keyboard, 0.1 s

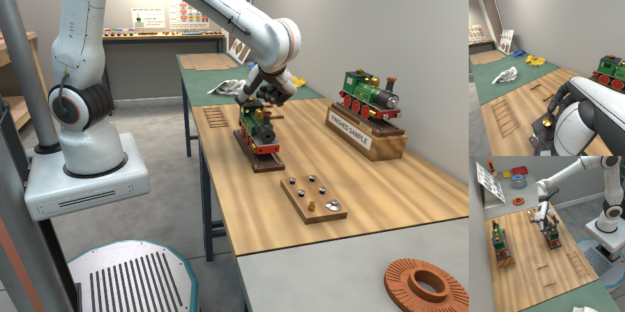R 51 280 851, -43 80 42, 69 -1 72, 25, tips 23 34 155, 24 98 157, 9 62 103, -14 60 89, -30 55 81. Base. Camera 1260, 0 48 88, 100 -1 0

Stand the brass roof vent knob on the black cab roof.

> r3 q2 l1 x4 thumb 1 3 0 index 0 -2 0
